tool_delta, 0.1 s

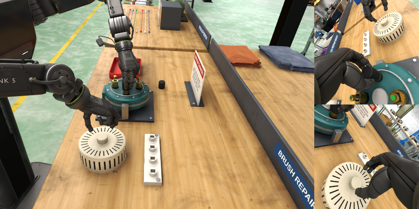R -130 436 516, 0 100 0, 91 0 41, 46, tips 12 10 104, 20 68 105, 6 69 105, -9 33 56, -18 32 50. L -85 423 753, 0 100 3, -45 -2 89, 23, tips 11 -22 104, 21 -58 105, 5 -58 105, -8 -36 47, -18 -35 43. Base. Camera 1435, 4 56 83, 100 -7 0

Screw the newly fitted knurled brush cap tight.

R500500500t500500500i500500500m500500500r500500500l500500500 L500500500502501563485t502486496i498511497m500508497r500499500l501501501 B500500500
